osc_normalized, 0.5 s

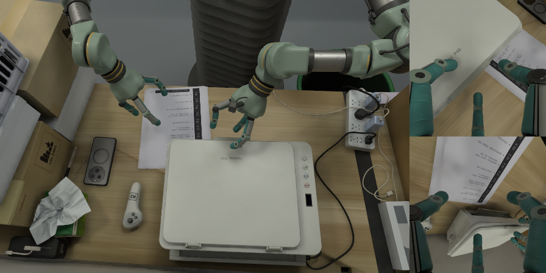R 577 -75 919, 0 45 -89, -35 84 42, 104, tips 0 -60 147, 52 30 147, -52 30 147. L 560 160 925, 59 -25 -77, 1 -95 32, 75, tips 0 45 147, 39 -23 147, -40 -23 147. Base. Camera 853 249 1667, -32 -18 -93, -41 91 -4

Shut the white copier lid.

[-0.004, -0.003, 0.004, 0.000, 0.000, 0.000, -0.46, 0.000, 0.000, 0.000, 0.000, 0.000, 0.000, 0.000, 0.000, 0.000, -0.128, -0.075, 0.169, 0.000, 0.000, 0.000, -0.32, 0.000, 0.068, 0.000, 0.049, -0.032, 0.006, -0.022, -0.018, -0.001, 0.000, 0.000, 0.000]
